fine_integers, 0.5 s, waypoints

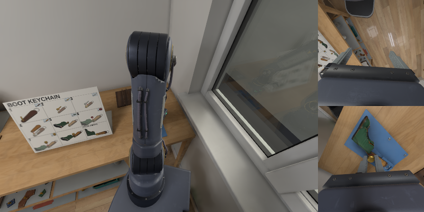R 88 -471 62, 0 0 -100, 97 -26 0, 20. L 391 213 452, 0 0 -100, 0 100 0, 110. Base. Head -77 51. Camera -12 -75 700, 14 -62 -77, -98 -22 0
8848,-47062,6227,24896,19148,-55,1953,39149,21279,45209,-1,-31398,-2,11000,0,0,0,-13506,8841

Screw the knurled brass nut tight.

8834,-47061,6170,31262,3095,-84,0,39137,21251,45220,-2,-31406,3,11000,0,-4,4,-13489,8834
